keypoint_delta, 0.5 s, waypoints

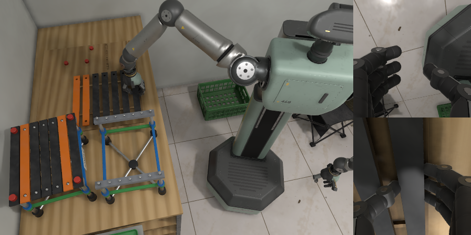R -223 1181 924, 3 100 1, 98 -3 17, 28, tips 0 -24 144, 23 22 147, 0 22 147, -23 22 146. L 825 1515 539, 0 100 0, -99 0 15, 30, tips 0 25 145, 23 -23 146, 0 -23 146, -23 -23 146. Base. Camera 2050, 0 84 54, 100 0 0

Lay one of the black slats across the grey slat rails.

R499448500514500504485501498t500526489i500485495m500485495r500485495 L500500500505500499496500501t500500499i500500500m500500500r500500500 B500500500
